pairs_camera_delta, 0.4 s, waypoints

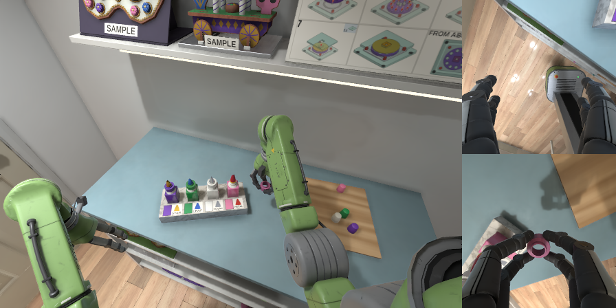R 124 114 720, 1 71 70, 74 46 -48, 12, tips 19 -14 145, 18 14 145, -18 14 145, -18 -15 145. L -391 269 578, 0 71 71, 99 -12 12, 126, tips 18 74 147, 18 -74 147, -18 -74 147, -18 74 147. Base. Head -10 45. Camera 749, 0 -71 -71

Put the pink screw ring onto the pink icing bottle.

R: position x=-70 y=-39 z=-2 rotation rx=+0.0 ry=-18.3 rz=-17.3 grip=-12 thumb thumb_x=-1 thumb_y=+9 thumb_z=-4 index index_x=+1 index_y=-12 index_z=-4 middle middle_x=+1 middle_y=-12 middle_z=-5 ring ring_x=+1 ring_y=+14 ring_z=-6 | base forward=+0 left=+0 turn_left=+0.0
